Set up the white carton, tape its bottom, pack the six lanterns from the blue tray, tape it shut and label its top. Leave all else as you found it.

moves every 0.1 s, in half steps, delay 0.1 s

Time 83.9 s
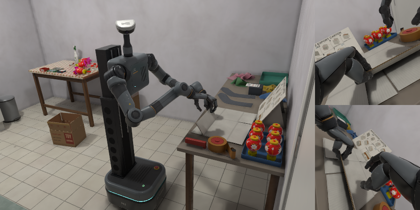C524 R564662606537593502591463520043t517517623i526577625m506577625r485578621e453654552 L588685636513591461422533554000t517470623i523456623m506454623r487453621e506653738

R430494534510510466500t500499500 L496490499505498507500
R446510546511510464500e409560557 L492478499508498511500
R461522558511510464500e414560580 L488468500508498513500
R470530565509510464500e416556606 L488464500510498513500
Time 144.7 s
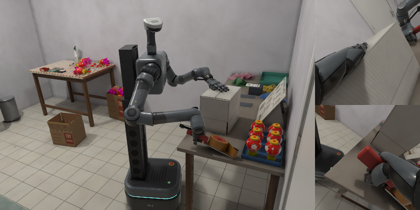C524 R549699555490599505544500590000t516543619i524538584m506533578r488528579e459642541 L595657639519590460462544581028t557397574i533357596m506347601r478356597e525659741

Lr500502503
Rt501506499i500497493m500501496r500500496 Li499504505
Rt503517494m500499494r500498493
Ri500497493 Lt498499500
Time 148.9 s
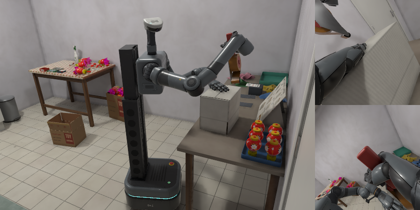C524 R600565631429520568566486574000t517545619i524536576m506533577r488526576e546605552 L595657639519590460462544581026t553395574i533357596m506347601r478355597e525659741

R532476540512504513500 Lr501505505
R517488520e509512519 Lr501506506
R507496507502502502500e503508508 Lr501505505
Lr501502501
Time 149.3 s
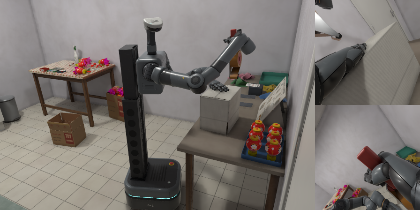C524 R604561636429511570568487572000t517545619i524537576m506533577r488526576e549606557 L595657639519590460462544581026t553395574i533357596m506347602r478356598e525659741

hold
R503500504r500499495
R506504515500500498500 Lr501503503
R513508533502498500500m500499494r500499494
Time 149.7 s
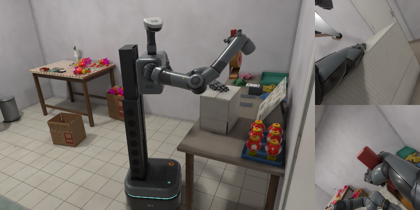C524 R604561637429511570569486572000t517545619i524537577m506533577r488526575e549606558 L595657639519590460462544581026t553395574i533357596m506347601r478356597e525659741

R522514558504496501500 Lm499505506
R529520581504494501500
R533526596504494501500
R534528602506494503500 Lr501503504
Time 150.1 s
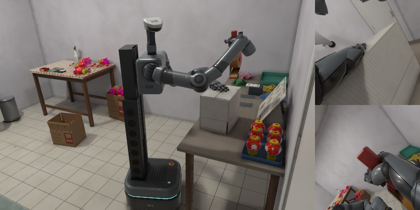C524 R609565653426506567566485574000t517545619i524537577m506534577r488526575e555607570 L595657639519590460462544581027t553395574i533357596m506347601r478356597e525659741

R531536595506494503500e522498576 Lm499505505
R524550586505496503500e517500564
R515568569500498502500 Lr501502503
R507584552
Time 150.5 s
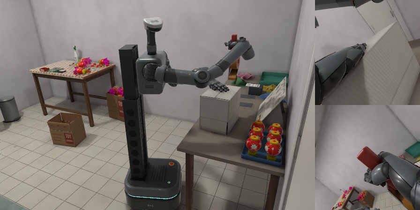C524 R614576671423502564563485576000t517545619i524537577m506534577r488526575e559608584 L595657639519590460462544581026t553395574i533357596m506347601r478356597e525659741

R502592528496500501500 Li499504505
R497588508494500501500
R493568491492502503500 Li499504505r501502502
R487546478492502503500 Li499504505
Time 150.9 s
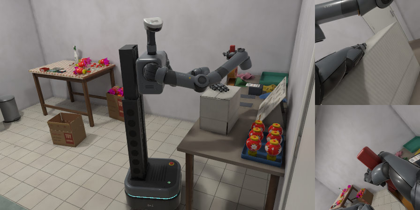C524 R614594674423502564564489576000t517545619i524537577m506534577r488526575e557617585 L595657639519590460462544581027t553395574i533357596m506347601r478356597e525659741

R484524470490500503500e489514461
R482510470490500503500e488504457 Li499504505r501502503
R487502476492500503500e491500467 Li499505506
R492502483e495498478 Li499506507
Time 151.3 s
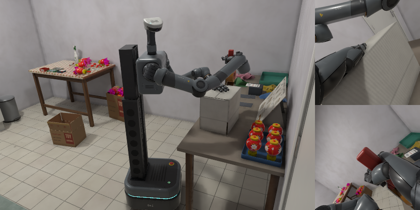C524 R610598669424503564564494576000t517546618i524537577m506534577r488525574e555620577 L595657639519590460462544581027t553395574i533357597m506347601r478355597e525659741

R499498490494500501500 Li499507508r501502502
Li499504504
Li499507507
Rr500500496 Li499503503
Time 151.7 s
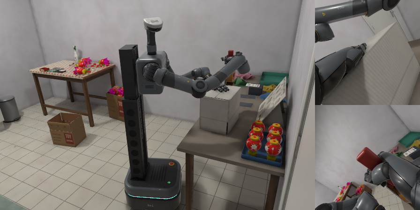C524 R609598668423503564564495577000t517546618i524537577m506534577r488525573e555620576 L595657639519590460462544581026t553395574i533358597m506347601r478356597e525659741

Rr500500495 Li499503503r501502502
Lt501500500i499503502
R499500496491500505500 Li499503502
R499500496485500508500r500500495 Lt502500500i499503502
R499498496487500506500 Lt502501499i499503501
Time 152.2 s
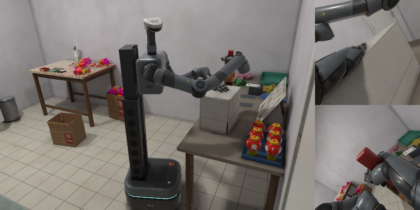C524 R609598668423504564564499577000t517546618i524537577m506534578r488525573e555619575 L595657639519590460462545581026t555396574i533358597m506347602r478356597e525659741

Li499503501
R501500496492502503500 Lt501501500i499506504
Lt502501500i499503502
Lt503501500i499501500
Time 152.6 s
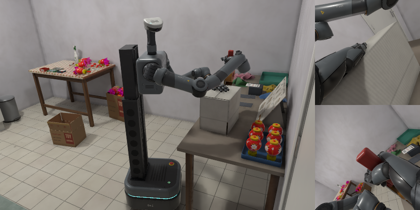C524 R609598668423504564564500577000t517546618i524537577m506535578r488525573e555618575 L595657639519590460462544581027t555396573i533358595m506347601r478356597e525659741

R499498496 Lt499500500i499500500m499505506
R497488492494502501500 Lt501500500i499503504m499505506
R496476484495502497500 Lt500500501i499503505m499506506
R493464479497502494500 Li499504505r501503503
R491456477497502492500 Lt499500501i499502502m499506506r501503503
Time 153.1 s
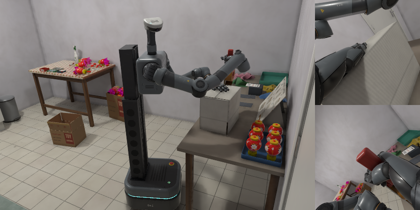C524 R608594666423505564564497577000t517546619i524537577m506535578r488525573e554618573 L595657639519590460462544581027t555396574i533357596m506347601r478355596e525659741

R489462475499502492500 Lt497500500i499502503
R487470478501502494500 Lm499505506r501503504
R487478478501502496500 Lt498499500i499502503m499505506r501503504
R487482480502500498500 Lt502501500i499504505m499506506r501503504
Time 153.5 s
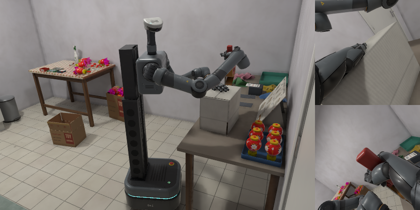C524 R606587662424507565564488576000t517546618i524537577m506535578r488525573e553618570 L595657639518590460462544581027t553396574i533357596m506347601r478356597e525659741

R489488481500500498500 Lt501500500i499504505m499506506
R492494483500502498500 Lt499500500m499506506
R494494485500502500500 Lt501500500i499504504r501503503
R494496485500502500500 Li499504504m499505506r501503503
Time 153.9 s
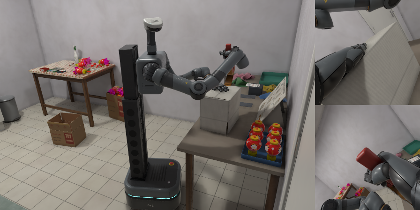C524 R603585659424507565563482575000t517546619i524537577m506534578r488525572e551620568 L595657639519590460462544581027t553396574i533357596m506347601r478356597e525659741

R492494483500500498500 Lt501500500i499504504m499505506r501503503
R490496483500500498500 Lt499500500i499504504r501503503
R489500479502502500500 Lm499506506r501503503
R489506475504502499500 Li499504505m499505506
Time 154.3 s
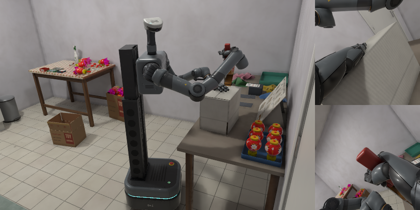C524 R601584656424506565562477575000t517546619i524537577m506534578r488525572e549623566 L595657639519590460462544581027t554396574i533358596m506347601r478356597e525659741

R486510474504502497500e480514474 Li499505505m499505506r501503504
R484512472504500497500e480512474 Lt502500500i499504505m499505506r501503504
R486512470504500499500 Lt501500500m499507507
R488510471502500502500 Li499504505m499508508
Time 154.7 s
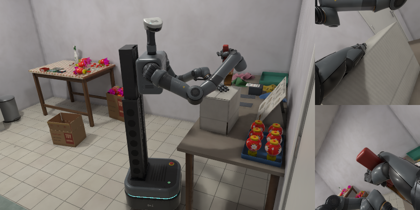C524 R597585651425506566561470573000t517546618i524537577m506535578r488525572e546626562 L595657639519590460462544581027t554396574i533357596m506347602r478356597e525659741

R489510475502500502500 Lt499500500i499504504m499507507r501503503
R491510479e485520492 Lt499500500i499504504m499505504r501503503
R498510486497502505500e489516495
Re495506497 Li499503504m499505505
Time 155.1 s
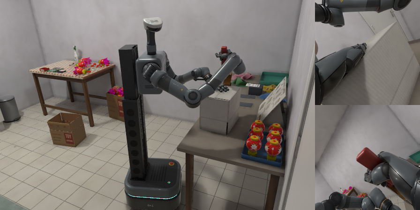C524 R594585646425505566561466572000t517546618i524537577m506535578r488525572e543630561 L594657639519590460462544581026t553396574i533358597m506347601r478356597e525659741

Li499503504m499505506
Li499504504m499505506
L502514502i499503504m499506506
L505502503i499504504m499506506
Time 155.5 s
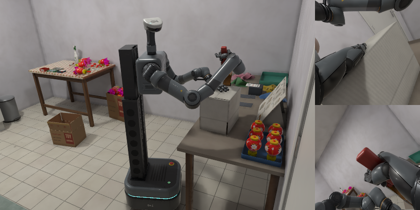C524 R594585646425505566561466572000t517546618i524537577m506534578r488525572e543630561 L594657639519590460462544581027t553396574i533357596m506347601r478356597e525659741

L501486508i499504504m499506506
L483478523506504503500t503500500i499504504m499506506r501502503
L462478535502508502500t504501500i499501501m499504504r500499500e480488529
R499510496497500505500 L460486536502508502500i500497497m500497498r500498498e470492528
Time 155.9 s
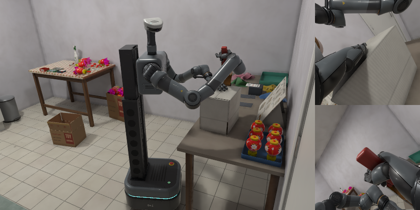C524 R594585646425505566561466572000t517546618i524537577m506534578r488525572e543630561 L592653643517591462463541583022t555396574i533361601m506353607r478358600e526658743

R497510490499500504500 L467496527502506502500t502501500i500496496m500495495r500498497e471492524
R496510486 L472502520500504502500m500495495r500500499e473492522
R496510486 L474504516500504500500r500501500e464514499
R494508483499500504500 L472506518500506500500r500497496e438562434
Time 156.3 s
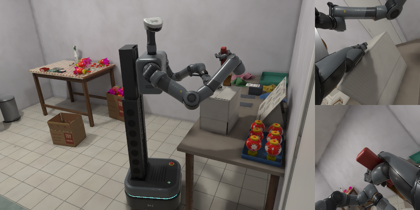C524 R593586644425505566560465571000t517546619i524537577m506534578r488525572e542631559 L584653649515591462467541585028t557397574i533357597m506348602r479360602e517657748

R481510464501500504500 L474522518500506502500e422576400
R468512444504500501500e459538479 L476536515500506502500e424552418
R463512432504500501500e453542480 L483538508502506500500e450522460
R463512432504500501500e451544484 L488534504i500499499r500499498e472506490
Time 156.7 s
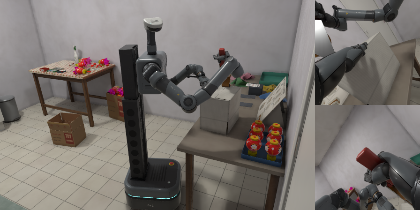C524 R586586634425504566560460570000t517546619i524537577m506534578r488525572e535637556 L579657652515590460470543585029t558397574i534356595m506346600r478355596e502669733

R463514434504500501500e454542490 L494528501505504503500e490500501
R463514432504498499500 Li500501502r500504504
R464514430504498499500 Lr500503503
R464514430504498501500e457534498 Li500503503m500504505r501505504
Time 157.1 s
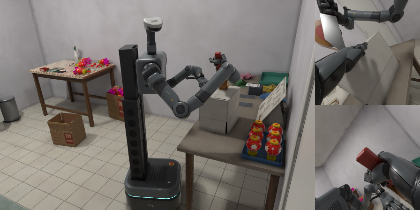C524 R578588620425503567558454567000t517546619i524537577m506534578r488525572e525645553 L578658653515589458471545585031t558397574i534354593m506344598r478353594e499669733

R464514430504498501500e458536502 Lr500504503
R463512432504498501500e460532505 Li500504504m500505506
R463512432502498502500e463530507 Li499504505r500503502
R463512432502500502500 Li499505505m500506507r500504503
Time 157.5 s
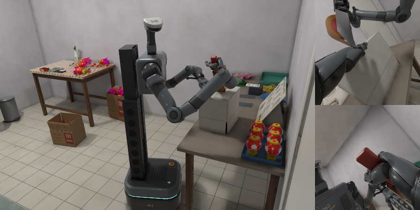C524 R569589606425502567557449565000t517546619i524537577m506534578r488525572e517652555 L578658653515589457471545584031t558397574i534354593m506344598r478354593e499669732

R464514430502500502500 Li499505505m500507508r500504504
R465512434502498502500 Li499506505r501504505
R472510445500498502500 Li499506506m500508508r501504505
R480508460498498502500 Li499505504m500508509r501504506
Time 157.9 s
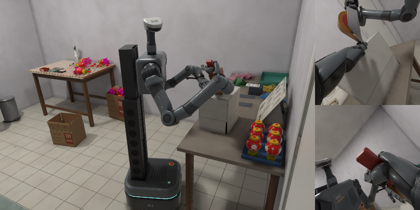C524 R561591593426501567555445562000t517546618i524537577m506535578r488525572e510655554 L578658652515589457471545584030t558397574i534355593m506345598r478354593e499669732

R493508479 Li499505504m500509509
R501506492 Li499504503m500508509r501505506
Li499505505m500509510
Li499506506m500508509r501505506
R503504495 Li499506507m500509510r501506507
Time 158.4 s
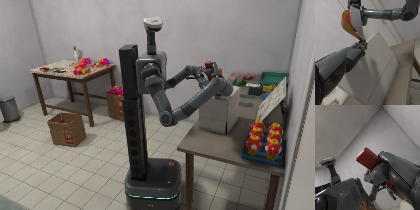C524 R559591591425501566554444562000t517546618i524537577m506535578r488525572e509655553 L578658652515589457471545584029t558397574i534356593m506345599r478354594e499669732

R499504490 Lm500510511
R494506483 Li499506508r501506507
R488506473 Li499507508m500511511r501506508
R485504468 Lm500511511r501506508
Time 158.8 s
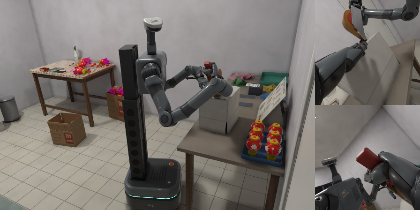C524 R557591588425501566554444563000t517546618i524537577m506535578r488525572e508655553 L578658652515589457471546584029t558397574i533356594m506346600r478355595e499669732

R485500468497500506500 Li499507508m500511511r501507508
R486496474499498504500 Li499507508m500511511
R490490483503496504500 Li499508509r501506507
R490488489506494501500e504510514 L500522500m500511511r501506507
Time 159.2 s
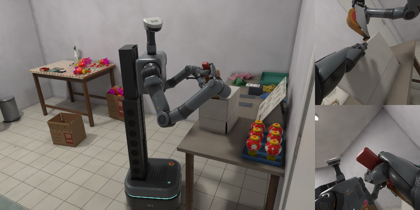C524 R553590582424500565554443562000t517546618i524537577m506534578r488525572e505655552 L578658652515589457471546584028t558397574i533357595m506347601r478355597e499669732

R490492487506496499500e505514522
R489500481506498497500e501514520 Lr501507508
R487506478507498495500e496512513 Li499508509r501508508
R487510476507500495500e491510509 Lm500510511r501506506
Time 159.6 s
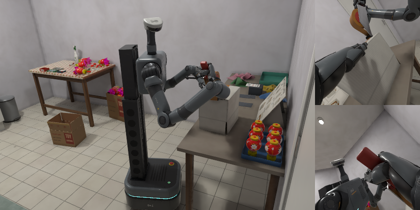C524 R550589579423497564552440560000t518547618i524538577m506534577r488523570e506658555 L578658652516589456472546584028t558397574i533357596m506347601r478356598e499669732

R488510473507500495500 Lr501509509
R488514471509500495500 Li499507508r501506506
R487520467513500494500 Lm500509509r501505505
R487528461517500494500e492522527
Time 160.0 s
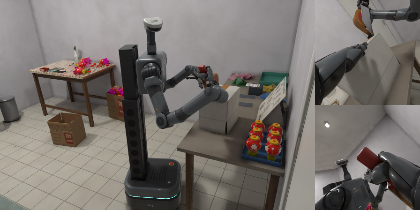C524 R547592573423494564551435556000t518547618i524538577m506534577r488523570e503660557 L578658652515589456472547584028t558397574i533357597m506347602r478356598e499669732

R486534459519502493500e498526543
R491538463520502495500e503526548 Lm500509509
R498542472520502497500e500524546 Li499508508
R506538485520502497500e500520542
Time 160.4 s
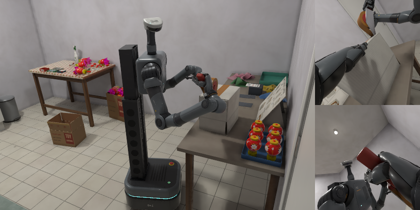C524 R545600565425486564552427545000t518547618i524538577m506534577r488523570e502665566 L578658652515589456472547584028t558397574i533357597m506347602r478356597e499669732

R521518503522500499500
R530496516522496499500 Li499506507
R527486519524492495500e530506540 Li499507507r501505505
R518484514525490491500e535506552 Li499506506
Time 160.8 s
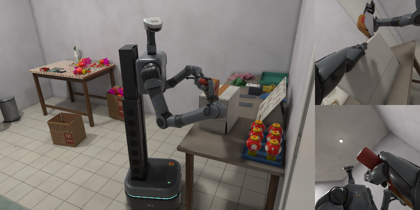C524 R549601567423476560551421534000t518547618i524538577m506534577r489523570e505667574 L578658652515589456472546584028t558397574i533357596m506347602r478356597e499669732

R511486509526490486500e541504565 Li499506506m500509509
R507486507528490484500e545500575 Li499507507
R507486509530490484500t502513495e543496579
R507486509530492484500e541492579
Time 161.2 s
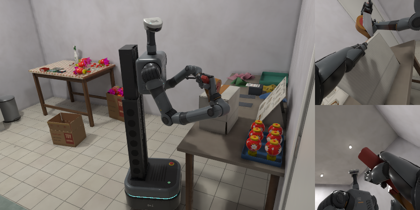C524 R550598568418473550543412523000t519547618i524538578m506534576r488524572e513667587 L578658652515589456472546584028t558397574i533357596m506347601r478356597e499669732

R505488505526492486500m500499495r500500494e534488568
R505490503521494489500t500514495e525488553
R504494501513496492500m500500496e515492532
hold
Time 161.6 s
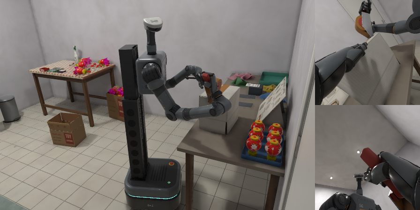C524 R551596568415471543538408513000t520547619i524538578m506533575r488524570e518666596 L578658652515589456472546584028t558397574i533357596m506347601r478356597e499669732

R502498502
hold
R503498504 Lm500510509
R503496508 Li499507508
R504492512e501500508
Re501500506 Lm500510509
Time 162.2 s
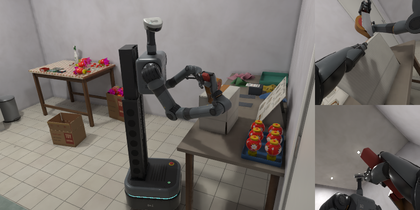C524 R551596569415471543538408514000t520546619i524538578m506533575r488524570e518666596 L578658652515589456472546584028t558397574i533357596m506347601r478356597e499669732

R503496506 Lm500511510r501505506
R505498503 Li499507507
hold
R505502503
R503516504 Li499507507
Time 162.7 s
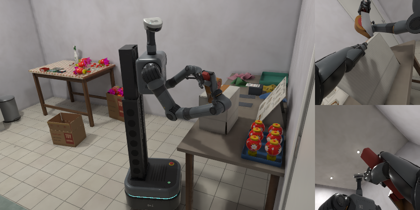C524 R551595569415471543538409514000t520546619i524538578m506533575r488524570e518666596 L578658652515589456472546584027t558397574i533357596m506348601r478356597e499669732

R503530504 Lm500510510
R505538503e497500525
R505536503 Lm500510511r501505505
R512522514504498497500 Lm500511511
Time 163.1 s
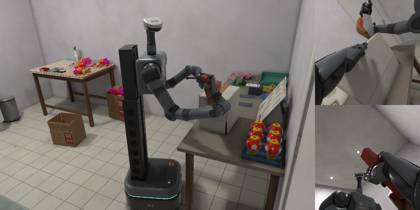C524 R550601569415471544538409514000t520546619i524538578m506533575r488524570e516666598 L578658652516589456472546584027t558397574i533358596m506348602r478356598e499669732

R517498522498498500500e496502499 Lm500510510
R522482531492498503500e493504481 Lm500509509
R526476539489498506500e492504471 Lr501504505
R525478537491498505500e492502471
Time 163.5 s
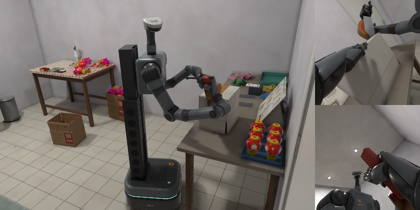C524 R553600573416471546542412521000t520546619i524538578m506533575r488524570e514667592 L578658652515589456472546584027t558397574i533357596m506348602r478356597e499669732

R522484529494500503500e498500484 Lr501504505
R515492518 Lr501503504
Lr501505505
Lm500509509r501506506
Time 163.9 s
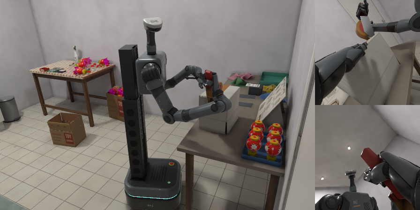C524 R556597578418470548547416528000t520546619i524538578m506533575r488524570e513668589 L578658652515589456471546584028t558397574i533357596m506347601r478355597e499669732

hold
R505500503 Lr501504504
R497498492
R487496482507500493500 Li499507508m500508509
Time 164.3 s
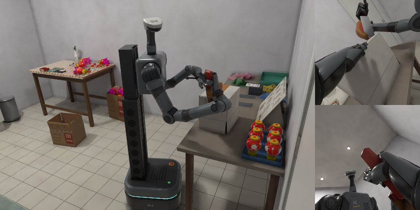C524 R556597578418470548547417528000t520546619i524538578m506533575r488524570e513668589 L578658652515589456471546584028t558397574i533357596m506347601r478356597e499669732

R479488479501504492500
R474482483495510491500 L500520500
R480482499493514491500 L500508498r501505505e513510474
R490484515491516491500 L502494498513502504500i499507508e506526410
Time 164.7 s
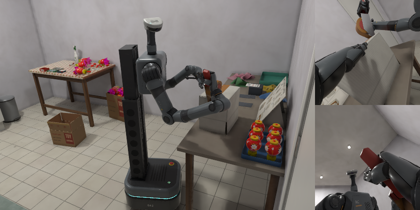C524 R551595574419474553546416528000t520547619i524538578m506533575r488524570e512668586 L578658652515589457472546584028t558397574i533357596m506347601r478355596e499670730

R497484525489516491500e491500475 L504486497m500509509e501530344
R495484525487516494500e485500464 L502478498i499506506m500507506e502516320
R494488531481520491500e480498454 L505476503505498507500i500501501m500504503r500498499e516500369
R493492551470526486500e477492447 L516478514501494510500i500501500r500497497e533496457
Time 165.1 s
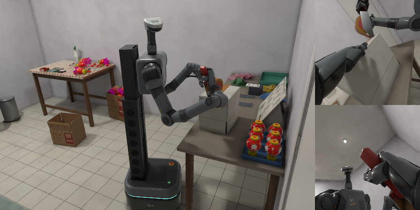C524 R551592580426483565547417531000t520547619i524538578m506533575r488524570e509667578 L578654652513590459471543586021t558397574i533364604m506355609r479360601e499674698

R494506561461530483500 L539478533496488517500i500496496m500494495r500497497e554498525
R496524559457528480500 L562470552490480528500i501495494m500493493e575496560
R500546544457524478500 L577462562485474534500m500494494e584488579
R500564528456520474500 L588456567483470537500r500499499e584476598
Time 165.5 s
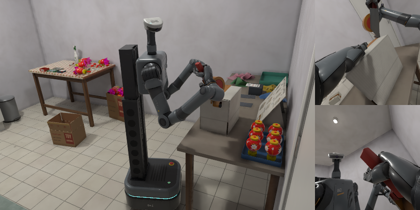C524 R550596592440511579544422545000t520547619i524538578m506533575r488524570e505666571 L588648660503590456455541579026t558397574i533359599m506349604r478356598e513672709

R498578512456514474500e472492459 L590454570483468539500e578470582
R494590503456508474500e452482432 L589454575481468539500i500499499e575468544
R495598491456504476500e441470419 L584464567481466539500m500500499
R495602478461500477500e441462419 L576484552481466539500
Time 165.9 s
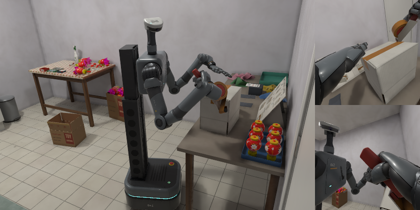C524 R550616595452545575537432564000t520547619i524538578m506534575r488525571e495663559 L607638675489581443428533561028t558397574i533357596m506347602r478356597e530665720

R494604469463496479500e443454423 L565516533479466541500
R493602463465492481500e450446428 L548556512480464543500
R492598459467490480500e456436429 L533586491480462545500e463518495
R490598455469488480500e460426429 L526604482478462547500m500500501e451520511
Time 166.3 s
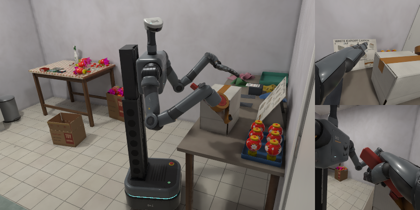C524 R549639587456567559527447580000t520547619i524538578m506534575r488525571e484652544 L619643680482567428408514536028t558397574i533357596m506347601r478356597e530666718

R489594451469488482500e469420436 L523608479480462545500e454518504
R487594447472486484500e480420444 L521606477480464543500e460516499
R486592441474482485500e491420451 L515590480483470537500e468512502
R485588435474482487500e501428462 L508564487489478526500m500500499
